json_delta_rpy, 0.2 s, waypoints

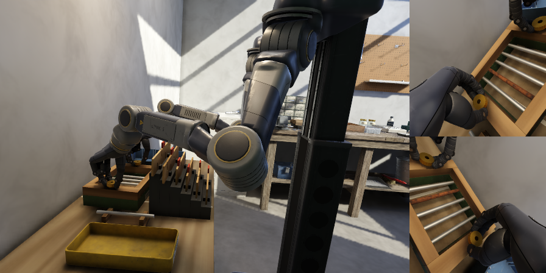R 535 -26 78, 0 -1 -100, 87 49 0, 22, tips 16 28 124, 24 65 125, 6 65 125, -10 41 58, -21 40 52. L 532 174 78, -1 0 -100, -93 36 1, 21, tips 15 -29 124, 24 -65 126, 6 -65 125, -10 -40 57, -21 -40 52. Base. Camera 209 765 369, 9 -97 -21, -99 -10 7

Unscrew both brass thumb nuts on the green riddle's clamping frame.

{"right": {"position": {"x": 2.0, "y": 0.2, "z": 0.0}, "rotation": {"roll": 0.5, "pitch": 0.1, "yaw": 47.2}, "grip": 0.07, "thumb": {"thumb_x": -0.8, "thumb_y": 13.2, "thumb_z": -3.4}, "index": {"index_x": -1.1, "index_y": -6.5, "index_z": -1.8}, "middle": {"middle_x": 0.8, "middle_y": -5.4, "middle_z": -2.3}, "ring": {"ring_x": 0.0, "ring_y": 0.8, "ring_z": -1.7}, "little": {"little_x": -0.2, "little_y": 1.3, "little_z": -1.3}}, "left": {"position": {"x": 2.0, "y": 0.2, "z": 0.0}, "rotation": {"roll": 0.3, "pitch": -0.4, "yaw": 47.4}, "grip": 0.08, "thumb": {"thumb_x": 2.5, "thumb_y": -12.5, "thumb_z": -3.1}, "index": {"index_x": -1.6, "index_y": 8.7, "index_z": -2.5}, "middle": {"middle_x": -0.1, "middle_y": 6.5, "middle_z": -1.8}, "ring": {"ring_x": -0.6, "ring_y": -1.8, "ring_z": -1.1}, "little": {"little_x": 0.2, "little_y": -0.5, "little_z": -0.5}}, "base": {"forward": -0.1, "left": 0.2, "turn_left": 0.0}}
